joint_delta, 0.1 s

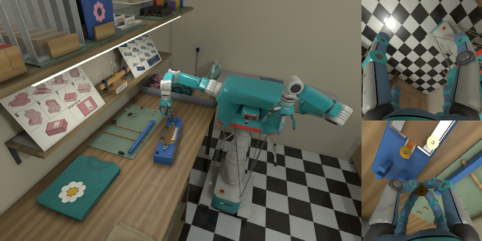R joints -43 85 56 121 -83 100 -73, 246 -540 961, 1 -1 -100, -1 -100 1, 16, tips 0 -14 122, 13 0 123, 0 15 122, -16 0 122. L joints 107 47 -52 94 -66 116 -11, 399 131 1165, 1 0 -100, 0 -100 0, 126, tips 0 73 123, 73 0 123, 0 -73 123, -73 0 123. Torso joints 382. Base. Camera 1363 -78 1773, -78 -24 -58, -32 95 4

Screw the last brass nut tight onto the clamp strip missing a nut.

R538553451524527465353485t500516491i477498486m500478486r521498488 B500500500
